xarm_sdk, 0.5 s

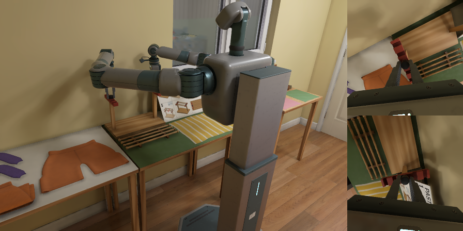R 730 28 1038, 0 0 -100, 92 -40 0, 29. L 730 347 1039, 0 0 -100, -30 -95 0, 27. Base. Camera -695 867 1622, 73 -52 -44, -57 -82 2
right.set_servo_cartesian([729.9, 27.8, 1038.1, 179.9, -0.1, 66.4])
right.set_gripper_position(195)
left.set_servo_cartesian([729.9, 347.5, 1039.0, -179.8, 0.0, -17.5])
left.set_gripper_position(177)
base.move(0.0, 0.0, 0.0)

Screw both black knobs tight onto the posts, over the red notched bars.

right.set_servo_cartesian([730.3, 27.9, 1038.8, 180.0, 0.0, 127.7])
right.set_gripper_position(243)
left.set_servo_cartesian([729.9, 347.3, 1039.1, -179.8, 0.1, 43.4])
left.set_gripper_position(243)
base.move(-0.1, 0.2, 0.0)
